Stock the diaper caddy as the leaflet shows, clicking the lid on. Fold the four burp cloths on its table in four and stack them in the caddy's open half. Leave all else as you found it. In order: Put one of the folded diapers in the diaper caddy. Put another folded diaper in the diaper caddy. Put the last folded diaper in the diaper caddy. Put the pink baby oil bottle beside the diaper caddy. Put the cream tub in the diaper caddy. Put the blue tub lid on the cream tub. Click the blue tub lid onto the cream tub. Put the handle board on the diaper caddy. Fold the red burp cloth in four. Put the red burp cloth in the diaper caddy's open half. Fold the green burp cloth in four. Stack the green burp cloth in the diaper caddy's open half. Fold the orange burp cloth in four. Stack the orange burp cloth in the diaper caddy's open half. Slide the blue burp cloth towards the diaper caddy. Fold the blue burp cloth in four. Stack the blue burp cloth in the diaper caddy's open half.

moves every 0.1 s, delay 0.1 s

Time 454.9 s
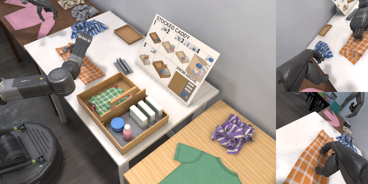C549 R414735515499600500436500577052t515513624i524580625m507580625r490540566l479539560e422684421 L367702569500600500406500467048t515485624i524421625m506422625r490460566l478461559e269674577

R500503499
R500502499500499499500
R499501499
R499501499
hold
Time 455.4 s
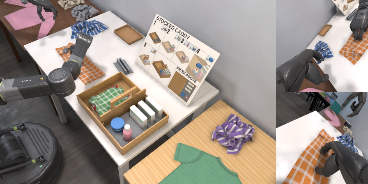C549 R414736515500600500436500577052t515513624i524580625m507580625r490540566l479539560e422685422 L367702569500600500406500467048t515485624i524421625m506422625r490460566l478461559e269674577

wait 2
Rt500504500i500497500m500498500
Rt500506500i500495500m500495500
hold
Rt500505500i500495500m500496500
Rt500504500i500495500m500496500
Rt500504500m500496500
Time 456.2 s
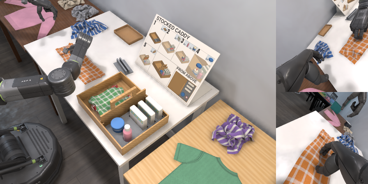C549 R414736515500600500436500577043t515517624i524576625m506575625r490540566l479539560e422685422 L367702569500600500406500467048t515485624i524421625m506422625r490460566l478461559e269674577

Rt500504500i500495500m500496500
Rt500504500i500495500m500496500
Rt500505500i500495500m500496500
Rt500505500i500495500m500496500
Rt500505500i500495500m500496500
